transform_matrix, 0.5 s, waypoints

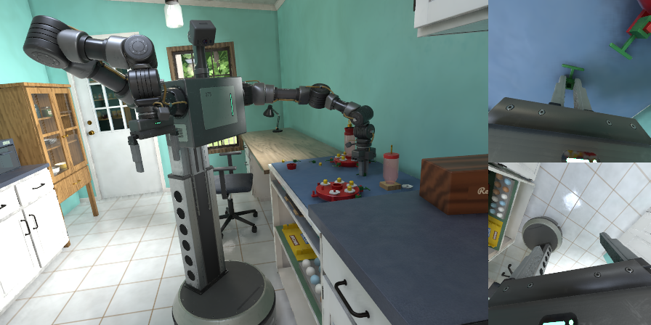R 316 -471 309, 0 0 -100, 0 -100 0, 110. L 599 475 25, 0 0 -100, 51 86 0, 16. Base. Camera 970 -914 481, -61 75 -25, 79 60 -10
right matrix: 1.000 0.000 0.000 0.316 0.000 -1.000 0.000 -0.471 0.000 0.000 -1.000 0.309; gripper: 0.110
left matrix: -0.862 0.508 0.000 0.599 0.508 0.862 0.004 0.475 0.002 0.003 -1.000 0.025; gripper: 0.016
base: 0.000 0.000 0.000

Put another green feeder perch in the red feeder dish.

right matrix: 1.000 0.000 0.000 0.316 0.000 -1.000 0.000 -0.470 0.000 0.000 -1.000 0.309
left matrix: -0.808 0.589 0.000 0.597 0.589 0.808 0.004 0.467 0.002 0.004 -1.000 0.057; gripper: 0.008
